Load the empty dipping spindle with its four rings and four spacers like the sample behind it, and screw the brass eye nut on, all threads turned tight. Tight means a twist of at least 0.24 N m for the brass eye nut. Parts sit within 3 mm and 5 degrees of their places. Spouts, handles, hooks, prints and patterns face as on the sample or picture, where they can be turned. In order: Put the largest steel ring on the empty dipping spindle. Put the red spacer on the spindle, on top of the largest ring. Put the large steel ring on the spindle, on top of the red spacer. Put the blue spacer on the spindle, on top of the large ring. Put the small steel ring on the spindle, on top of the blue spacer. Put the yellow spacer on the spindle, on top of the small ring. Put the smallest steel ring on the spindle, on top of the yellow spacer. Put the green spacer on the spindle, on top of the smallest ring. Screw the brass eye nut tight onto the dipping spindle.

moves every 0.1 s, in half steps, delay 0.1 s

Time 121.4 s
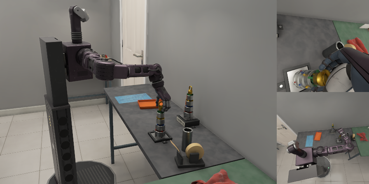C520 R532624541477596515580528447037t512514604i518563605m503564605r490563602l477565592e463567513

R500496504500468500500
R498496504500436500500
R498494504500406500500
R498494504500390500500e487506493
R498496506500384500500
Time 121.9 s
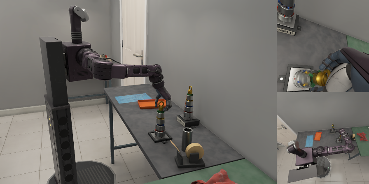C520 R531623541472596504595528487038t512514604i518564605m503564605r490564602l477566592e461566512

R496500506500382500500
R496500504500380498500t500504500i500497500m500497500r500497500l500497500
R496500504500380498500t500507500i500494500m500494500r500495500l500495500
R496502504500382500500t501516497i500493499m500496499r500495500
R496504504500400500500t500504500i500496500m500495500r500495500l500495500
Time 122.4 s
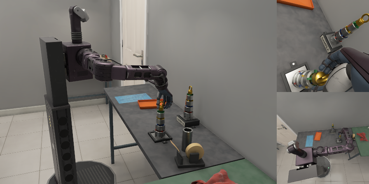C520 R531623541484596478556527578032t512517604i518561605m503562605r490562602l477563592e464567513

R496504502500424500500t500497500i500497500m500496500r500496500l500495500
R498504502500454500500i500498501r500496500
R500502502i500497500m500501500
Rt501516496i500494498m500497499r500497500l501497500
Rt503531489i499487495m500493497
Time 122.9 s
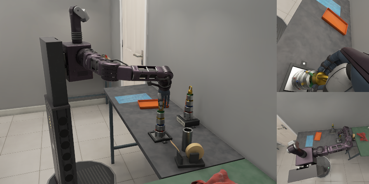C520 R531624541499596473504527596025t513519604i518556605m503557605r490555602l476557592e469568516

Rt502526491i499489496m500494498
Rt502522493i499489497m501493498r500498500l500499500
R502498504498510500500t503528488i499485495m501491497
R502498504498534500500t503531486i499483494m501490497
R502498504498564500500t503533484i499482493m500489496
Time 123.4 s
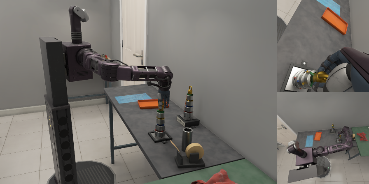C520 R531624540498596473507527596019t514524604i517555604m503556605r490552602l477554592e469568516

R504498502498594500500t502529488i500483495m500489497r500498500l500498500
R504500502498612500500t501523491i500487496m501491497e469498483
R504500500500618500500t500520493i500488497m501492498
R506500501500616500500t499519493i499491497m501493498
R504500498500618500500t499518494
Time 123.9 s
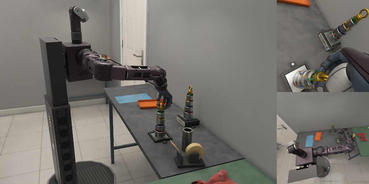C520 R531624541478596483576527559019t514524604i518555605m503556605r490550602l477552592e462567513

R502500498500620500500t499517495i500491498
R502500498500616500500t500516495i500492498e510504503
R502500498500602500500t500515495
R500500498500576500500t500514496i499494498m501494498
R500500500500546502500t500508498i499496499m500496499
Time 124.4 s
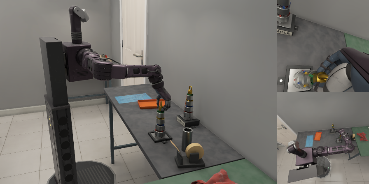C520 R532624541475596510589527464019t513523604i518554605m503556605r490550602l477552592e462566513

R498500502500522502500t500502500i500499500m500499500
R498500502t500499500i500502500m500502500r500502500l500502500
Rt500497500i500504500m500504500r500504500l500504500
Rt500492500i500508500m500508500r500512500l500509500
Rt500492500i500509500m500508500r500512500l500511500
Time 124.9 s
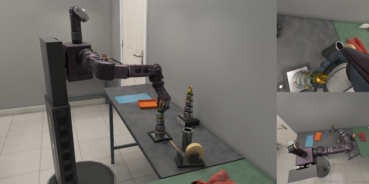C520 R532624541477596515579527446024t513521605i518557605m503558605r490552602l477554592e463567514

Rt500495500i500506500m500504500r500509500l500510500
R500498502i500502500
Rm500499500
Rt500501500r500501500
R500498504500492500500
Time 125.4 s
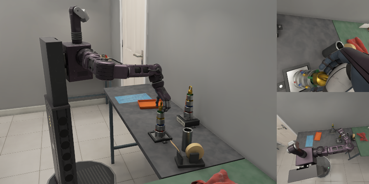C520 R532624541477596515580528446038t512514605i518564605m503565605r490564602l477566592e463567513

R500498504500476500500
R500496504500458500500i499500500
R498494504500434500500
R498494504500418500500
R498496504500414500500e487504493
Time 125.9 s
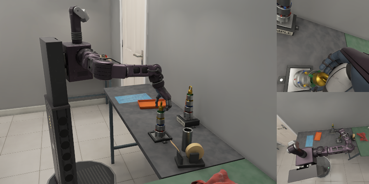C520 R532623541473596506594528480037t513515605i517564605m503564605r490565602l477566592e462566513

R498498504500412500500t500506500i500491500m500490500r500491500l500491500
R498500506500412500500i500490500r500490500l500490500
R498504504500416500500t500505500i500495500m500495500r500495500l500496500
R498504504500426498500t500505500i500496500m500499500r500497500l500497500
R496504504500444498500t500505499m500498500r500495500l500494500
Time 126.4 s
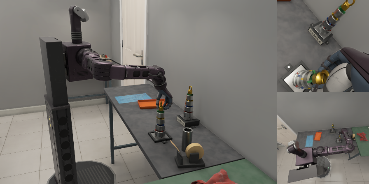C520 R531623541477596485581528552024t513520605i517557605m503557606r490556602l477559592e461567512

R498502502500470500500t502522493i500489497m500493498
Rt504536483i500481493m501489496r500496500
Rt504535483i499481492m501489495
Rt503532486i499481493m501489496r500497500l500498500
R500500504498510500500t502525490i499485495m500490496
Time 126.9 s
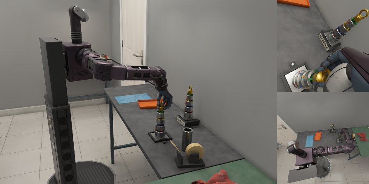C520 R531624541480596481569527567019t514524604i517555605m503555605r490551602l477552592e462567513

R502500502498534500500t501522492i500487496m500492497
R502500500500560502500t501517495i499490498m500493498
R502500500500580502500t500511497i499493499m501495499e492502495
R502500500500588500500t500508498i499494499m501495499
R502500500498592500500t501506499i499495499m501496499
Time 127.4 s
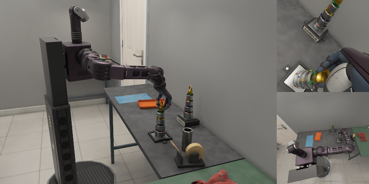C520 R531624541474596492592527528020t512522605i519555606m503555606r490549602l477551592e461566512

R500500498498592502500t502505499i499497499
R500500498500594500500t502504499m500497499
R498502500500586500500t502504499i499498499
R498500502500566500500
R498500502500544500500t501503499m500498499
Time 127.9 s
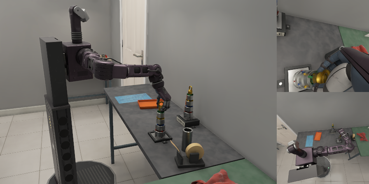C520 R532624541476596513584527453021t513522605i518555605m503556606r490549602l477551592e462566513

Rt499500500i500499500m500499500
Rt499498500i500502500m500502500r500502500l500502500
Rt499496500i500504500m500504500r500504500l500504500
R498500502500500500500t500492500i500508500m500508500r500512500l501509500
Rt500494500i500508500m500508500r500510500l499514500
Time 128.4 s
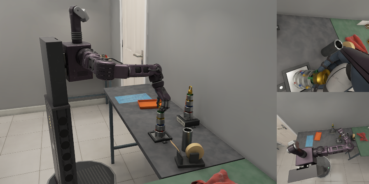C520 R532624541478596516577527442028t512518605i518558605m503559606r490551602l476553592e464566514

Rt500497500i500505500m500505500r500510500l500510500
Rm500501499r500506500l500507500
Rr500504500
hold
R500498502500494500500
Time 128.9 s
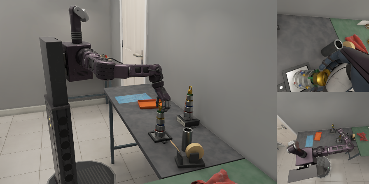C520 R532624541478596517577527442038t512514605i518565605m503564605r489564602l477566592e464566514

R500496504500478500500
R500496504500456500500
R499494506500430500500e485500493
R498494504500412500500
R498496504500404500500
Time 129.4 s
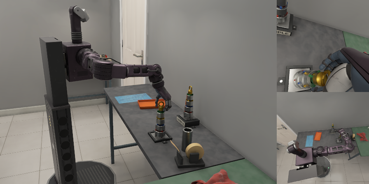C520 R532623541473596507593528476038t512514605i518565605m503564605r489564602l477567592e462566513

R498498506500402500500
R498498506500402500500e504508500
R498498504500404500500
R496500504500402500500
R496500504500402500500t500506500i500490500m500491500r500495500l500493499
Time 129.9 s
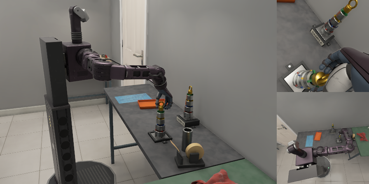C520 R531623541477596484577528558038t512514605i518565605m503564605r489564602l477567592e461567513

R496500502500402498500m500490500l500490499
R496502502500406498500t500505500i500494500m500495500r500495500
R496504502500422500500t500505500i500497500m500497500r500495500
R496504502498442500500t500504500i500498500m501500500r500495500
R498502502498470500500t500504499i500496499m501499500r500492500l500495500
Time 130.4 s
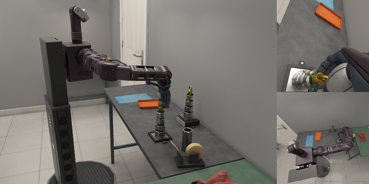C520 R531623541497596473511527596023t512520605i518556606m503556605r490557602l477557591e468568516

Rt502521493i499488496m501495498
R500500502500500500500t504534484i499481492m500490496
R500500502t504534484i499481492
Rt503532485i499481493m500489496r500498500l500498500
R502498502498510500500t503529488i500482494m501490497
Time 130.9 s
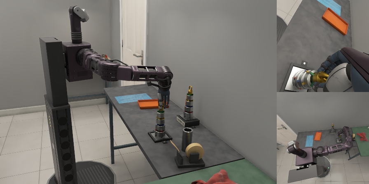C520 R531624540499596473504527596019t513524604i517554605m503555605r490550602l476552591e469568516

R502498504498536500500t502526490i500484495m501491497
R502500504498564500500t501521492i500487496m501493498
R504500502498586500500t501516495i499490497m500495498
R504500502500600500500t500511497i499493498m500496499
R504500500500606500500t500508498i499495499m500497499e473498486
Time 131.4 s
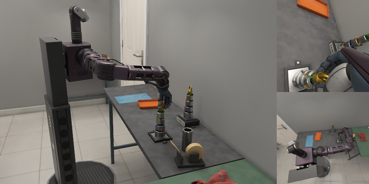C520 R531624541486596476551528582020t512522604i518554605m503555605r490549602l476550591e465567514

R504500500500608500500t500506498i500496499m500498499
R502500498500610500500t501507498m500497499
R502500498500608500500t501511497i500494498
R500500498500608502500t502517496i499491498m500495499e504504500
R500500498500598500500t503524492i499488496m500493498
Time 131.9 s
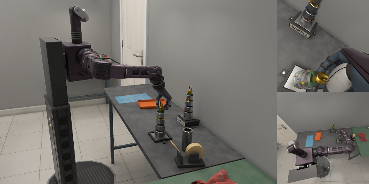C520 R532624541473596499596527502021t512522604i518554605m503556605r490549602l476550591e460566512

R500500500500574500500i499487496m501492497
R500500502500546500500t502514496i499492498m501495499
R500500502500522500500t500502500i500499500m500499500
Rt500498500i500502500m500502500r500502500l500502500
Rt500496500i500504500m500504500r500504500l500504500
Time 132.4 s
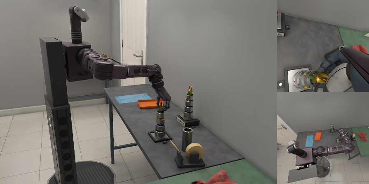C520 R532624541476596512586527457021t512521605i518555606m503556605r490549602l476550591e462566513

Rt500493500i500509500m500508500r500512500l500509500
Rt501493500i500509500m500508500l500513501
Rt501496500i500506500m500504500r500510500l500511500
Ri500502500r500506500
hold
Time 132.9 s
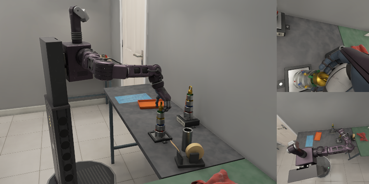C520 R532624541476596512586527457038t513514604i518565606m503564605r489562602l476565592e462566513

Rl501501500
R498498502500494500500
R498496502500478500500
R500496504500454500500
R499494506500424502500
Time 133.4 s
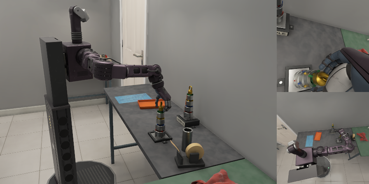C520 R532624541474596509591527467038t513514604i518565606m503564605r489564602l477566592e462566513

R498494506500404500500t500510500i499494500m500495500r500495500l500495500
R498498506500396500500
R496502504500400500500t500505500i500494500m500495500r500495500l500495500
R498504504500416500500t500501500i500494500m500495500r500495500l500495500e512510503
R498504504500440498500t500502499i500497499m500499499r500493500l500493500
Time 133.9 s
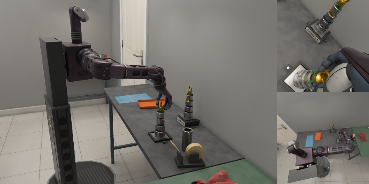C520 R531623541475596487584528547025t513521605i518558606m503559605r489559602l477561592e461566512

R500502504500470498500t501516495i500491497m500496498
Rt503531487i499485494m500493497
R500500502t505540479i499479492m500490497
Rt505541477i499478491m501489496
R502500502498510502500r500499500l500499500
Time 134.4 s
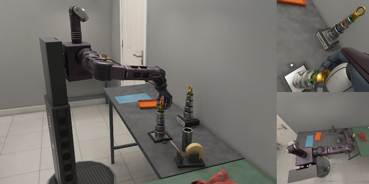C520 R531624541480596483573527563019t514525604i516555605m503557605r489553602l477555592e462567513

R502502500498534502500t503537480m501488495
R502502500500560502500t502533483i503481493m501489496r500499500l500499500
R502502500500576502500t500529487i504483495m501492497
R504502498500584500500t499524490i503486496m502493498
R502502498498588500500t499520493i501489497m501494498
